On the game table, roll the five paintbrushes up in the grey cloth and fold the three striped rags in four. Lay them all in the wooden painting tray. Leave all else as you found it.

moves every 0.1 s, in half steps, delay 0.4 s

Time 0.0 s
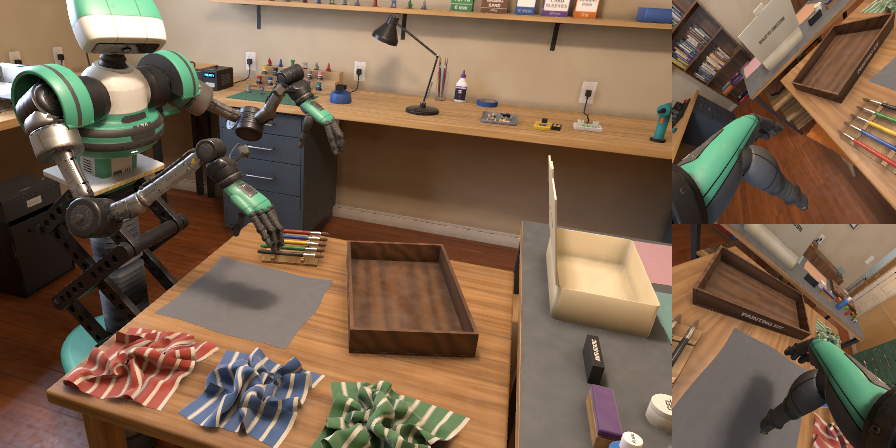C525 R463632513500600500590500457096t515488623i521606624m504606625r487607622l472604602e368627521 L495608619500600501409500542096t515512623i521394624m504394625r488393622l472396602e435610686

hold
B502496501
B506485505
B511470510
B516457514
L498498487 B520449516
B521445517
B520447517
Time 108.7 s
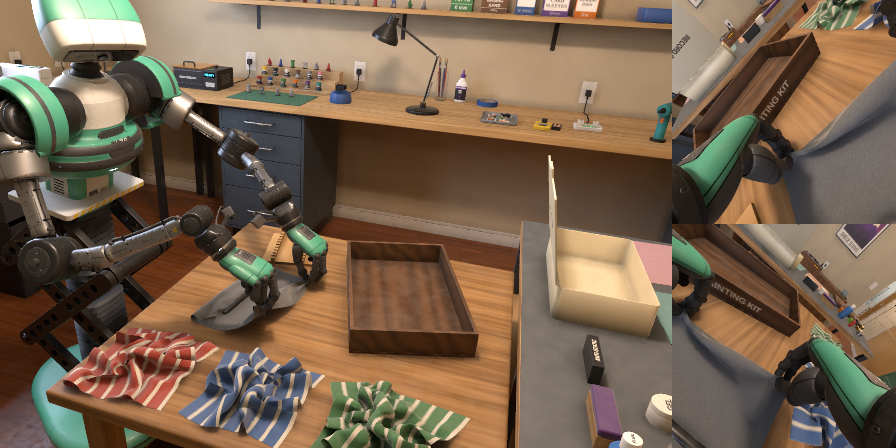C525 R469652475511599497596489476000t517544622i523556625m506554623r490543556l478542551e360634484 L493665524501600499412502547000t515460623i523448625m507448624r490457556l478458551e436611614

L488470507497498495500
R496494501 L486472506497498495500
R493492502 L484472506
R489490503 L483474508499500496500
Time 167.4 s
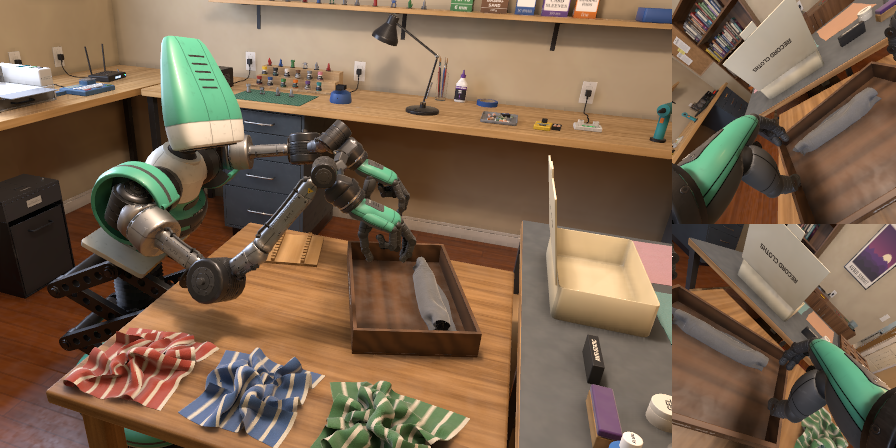C525 R533624482515599499598485491053t515513624i524581625m506581625r490540566l479539560e445642481 L539625540516599499402516510053t515487624i524419626m506419626r490460566l478461559e485610621

R500502500e478482504 Le488480505
Re476480505 L500504500e486476504
R500504500e473476507 Le484474504
Re472472509 Le482470505
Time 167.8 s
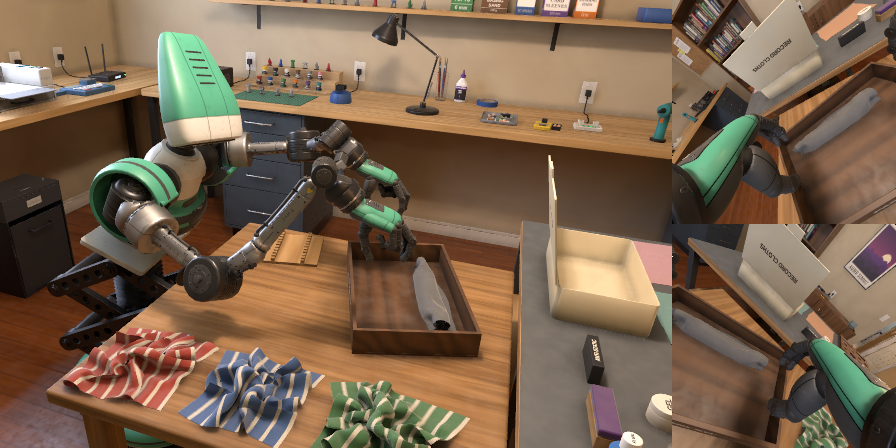C525 R533624482515599499598485490053t515513624i524581625m506581625r490540566l479539560e444640481 L539625540516599499402516510053t515487624i524419626m506419626r490460566l478461559e484609621

Re471470508 Le482470503
Re472470509 Le480470503
Re472468509 Le481470501
Re474468509 Le481468501
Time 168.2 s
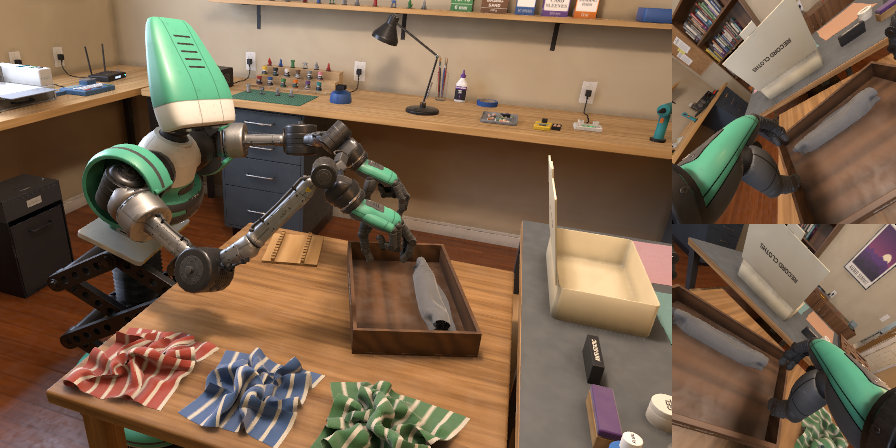C525 R533624481515599499598485491053t515513624i524581625m506581625r490540566l479539560e439635482 L539625540516599499402516510053t515487624i524419626m506419626r490460566l478461559e481603622

Re474468509 Le481470501
Re476468510 Le482472499
R498500499e478466510 L500498500e482470499
Re478466510 Le480470496
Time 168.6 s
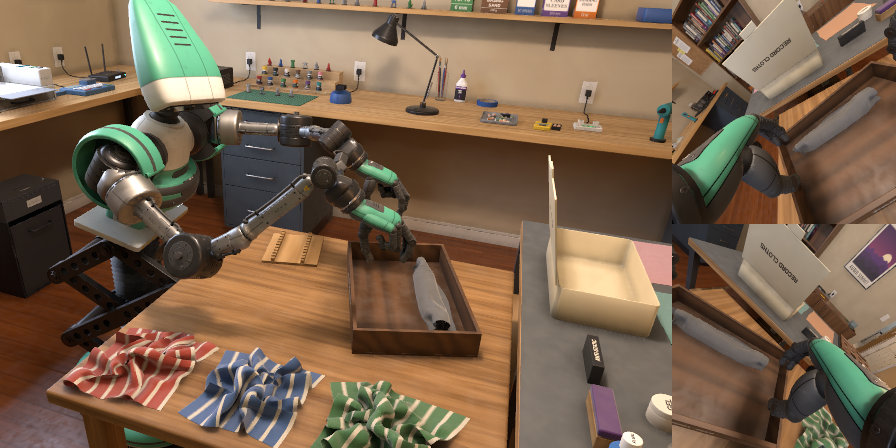C525 R533624482515599499598485491053t515513624i524581625m506581625r490540566l479539560e433629484 L539625540516599499402516510053t515487624i524419626m506419626r490460566l478461559e477597622

R498498501e478464510 Le480470496
R499498502e480462511 L498500499e481470494
Re483462510 Le481470494
Re485470508 L499498502e485474496
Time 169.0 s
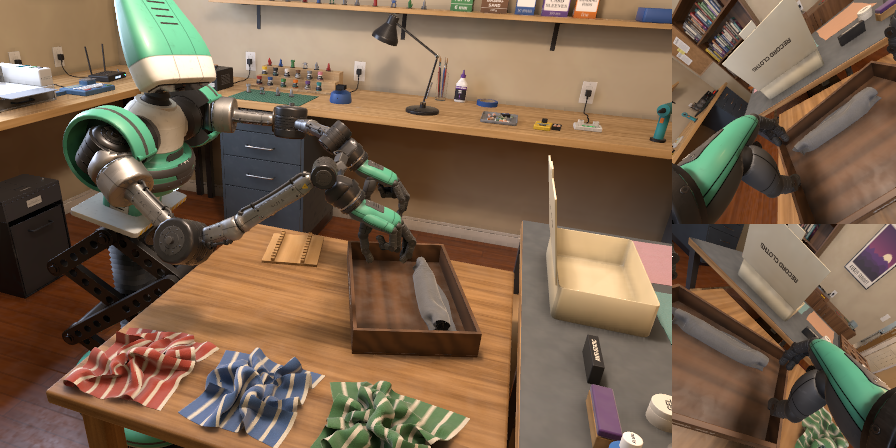C525 R533624482515599499598485491053t515513624i524581625m506581625r490540566l479539560e429621486 L539625540516599499402516510053t515487624i524419626m506419626r490460566l478461559e473590622

R500498500e490478507 L500498500e488482497
Re493484504 L500498500e492488498
R500496500e493488502 Le494490498
Re495492503 L500496500
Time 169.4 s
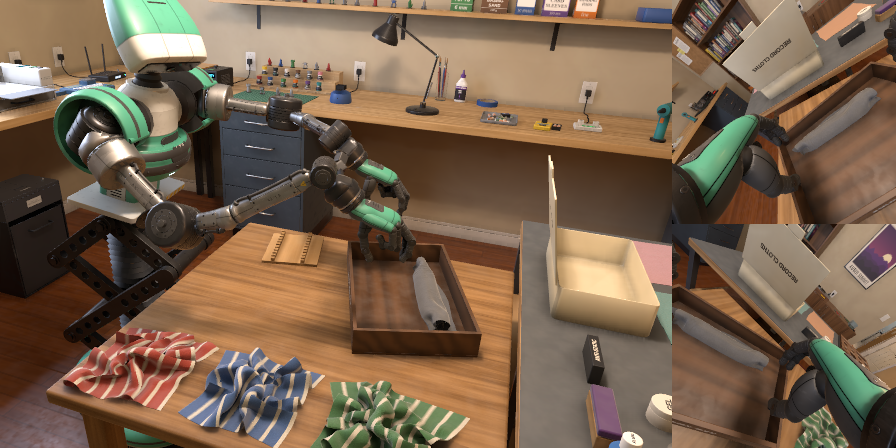C525 R533624482515599499598485491053t515513624i524581625m506581625r490540566l479539560e425613488 L539625540516599499402516510053t515487624i524419626m506419626r490460566l478461559e469584621

hold
hold
hold
hold
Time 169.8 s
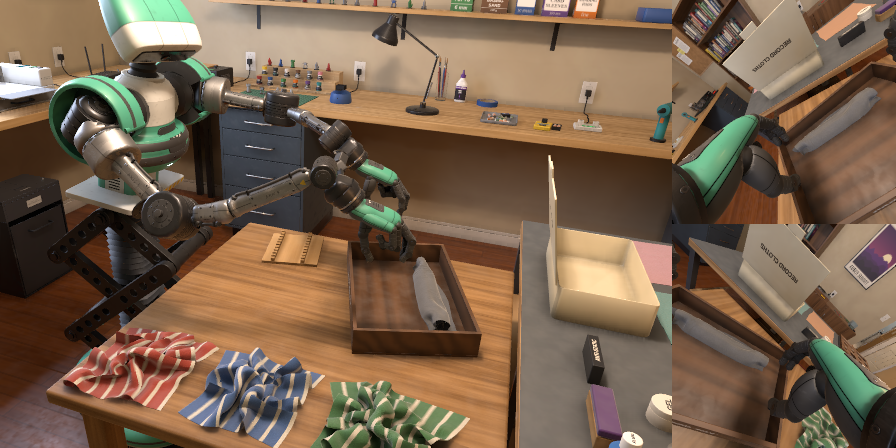C525 R533624482515599499598485491053t515513624i524581625m506581625r490540566l479539560e423609489 L539625540516599499402516510053t515487624i524419626m506419626r490460566l478461559e467581620

hold
hold
B498496498
B494488494
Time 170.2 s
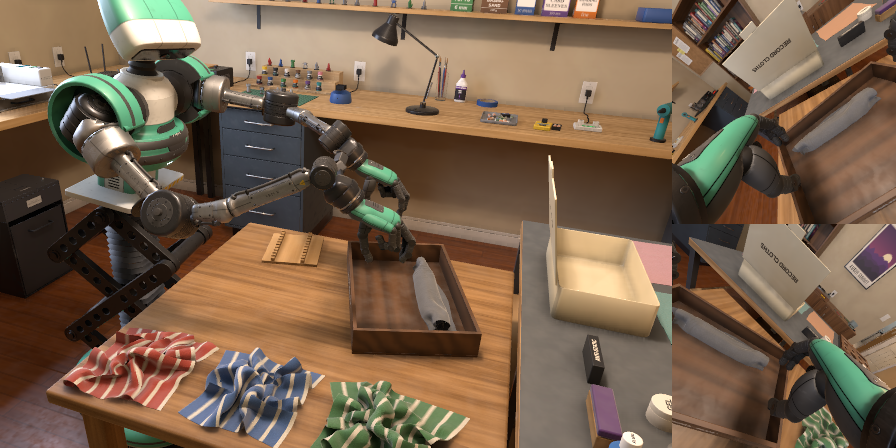C525 R533624482515599499598485491053t515513624i524581625m506581625r490540566l479539560e423609489 L539625540515599499402516510053t515487624i524419626m506419626r490460566l478461559e467580619

B489480490
B485473486
B482467483
B479462481
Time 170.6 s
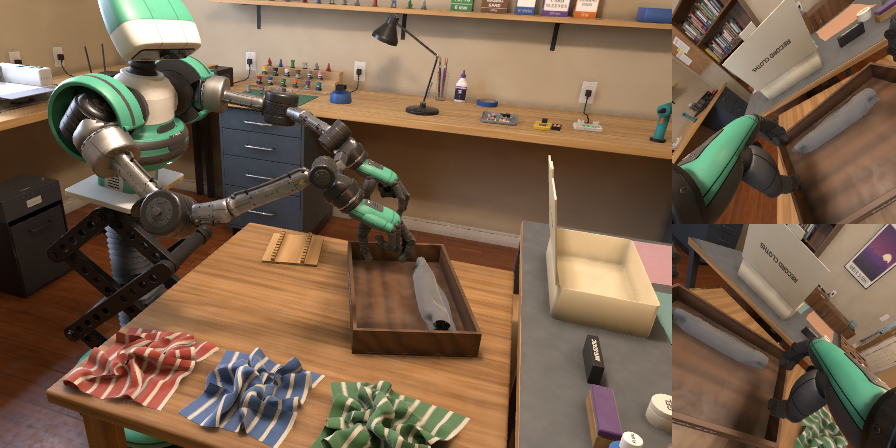C525 R532624481515599498598485490053t515513624i524581625m506581625r490540566l479539560e423609489 L539625539515599499402515510053t515487624i524419626m506419626r490460566l478461559e467580619

B477458479
B475455477
B474453476
B474453476
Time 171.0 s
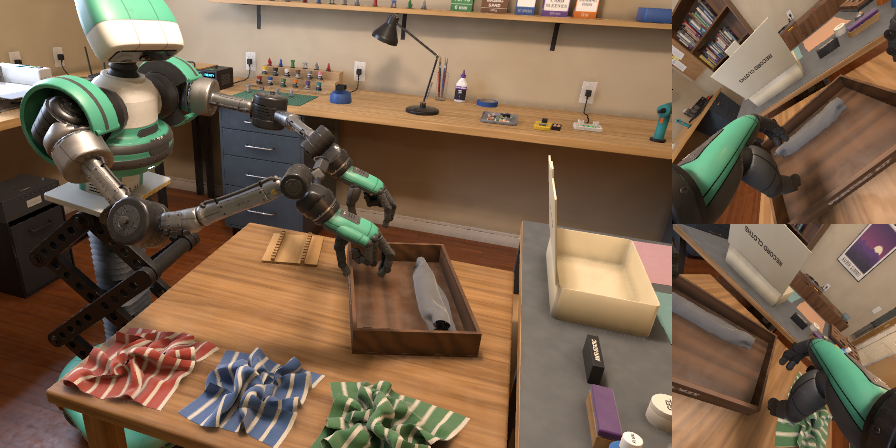C525 R518624463515599498598485486053t515513624i524581625m506581625r490540566l479539560e411609478 L527624522515599498402516514053t515487624i524419626m506419626r490460566l478461559e460580606

B475454476
B476457477
B479461480
B482466483
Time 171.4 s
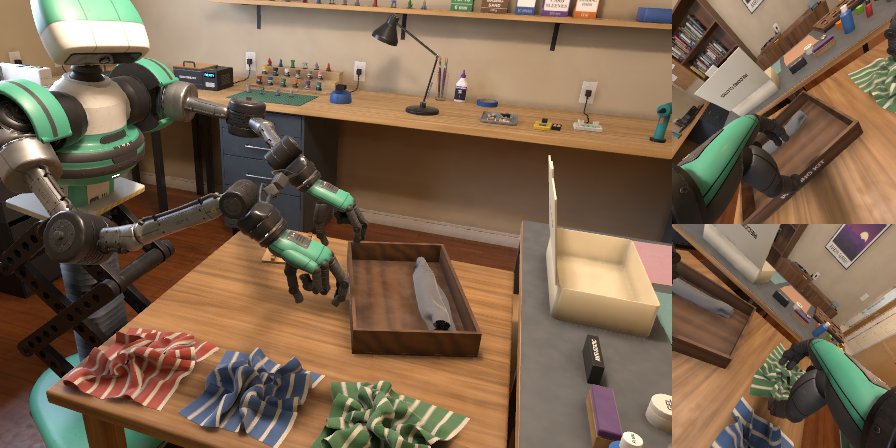C525 R499624441515599497597485480053t515513624i524581625m506581625r490540566l479539560e390609459 L511625498515599497403515520053t515487624i524419626m506419626r490460566l478461559e447580585

B485471485
B488478488
B492486493
B496494497
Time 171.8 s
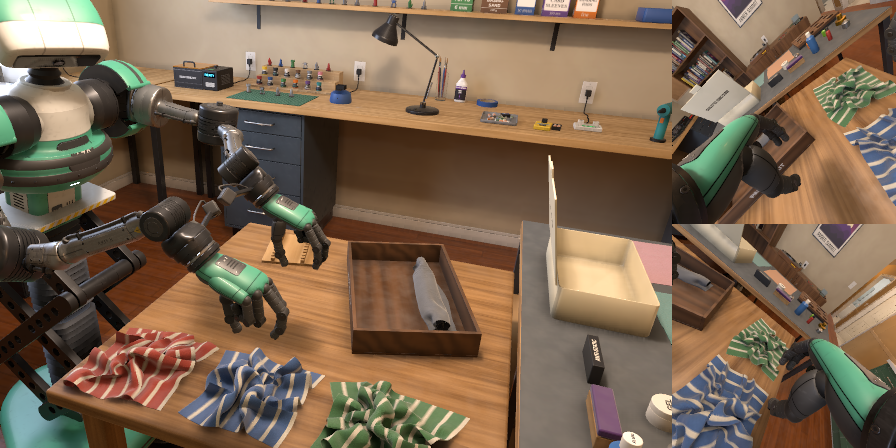C525 R472624414515599496595485473053t515513624i524581625m506581625r490540566l479539560e368609443 L488624471515599496405516527053t515487624i524419626m506419626r490460566l478461559e433580564

hold
hold
hold
hold
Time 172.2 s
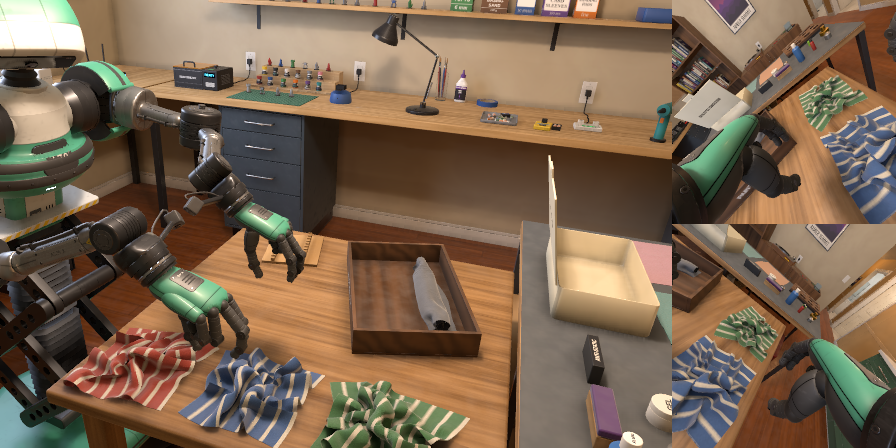C525 R461624404515599496594484471053t515513624i524581625m506581625r490540566l479539560e356609435 L479624461515599496406516530053t515487624i524419626m506419626r490460566l478461559e425580553

L496498499
hold
hold
hold
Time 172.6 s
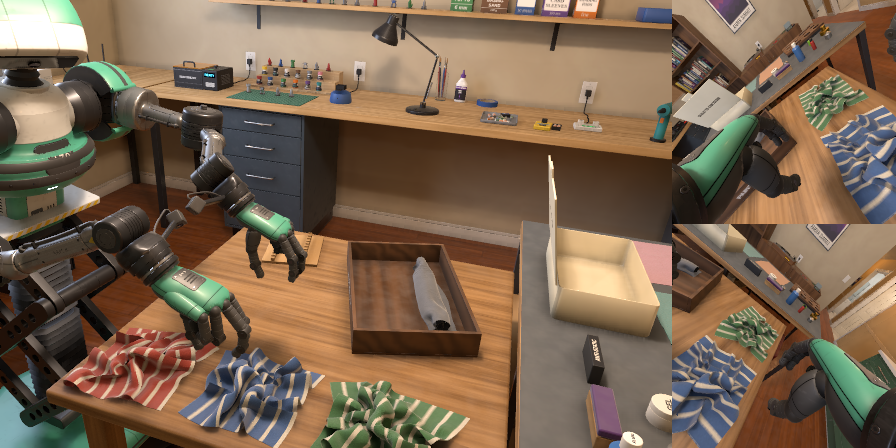C525 R462624405515599495594485471053t515513624i524581625m506581625r490540566l479539560e355609435 L480625461515599496406516530053t515487624i524419626m506419626r490460566l478461559e425580553

hold
hold
R488502505t500502500i500499500m500499500 L489502501500502500500t500497500i500501500m500502500
R474508509499498502500t501507500i500497500m500497500r500500499l500501499 L478508504499504502500t500492499i500503499m500504499r500500499l501500499
